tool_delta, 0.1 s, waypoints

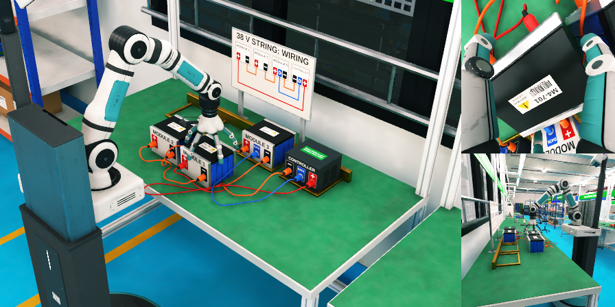R -71 1286 2013, -1 100 0, 73 1 69, 158, tips 0 -100 141, 95 -31 141, 58 81 141, -58 81 140, -95 -31 141. Base. Camera 1394, 0 54 84, 100 -1 0

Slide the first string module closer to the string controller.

R500500507500500500500t500501501i500500499m499499500r501500501l500500500 B500500500
